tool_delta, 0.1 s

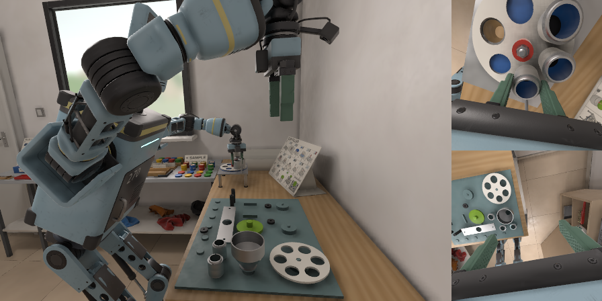R 104 24 441, 0 100 0, -5 0 -100, 110. L 56 377 1375, 0 100 0, 99 0 13, 46. Base. Camera 517, -1 21 98, 100 4 0

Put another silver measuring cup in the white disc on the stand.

R500500500 L499501501500500500515
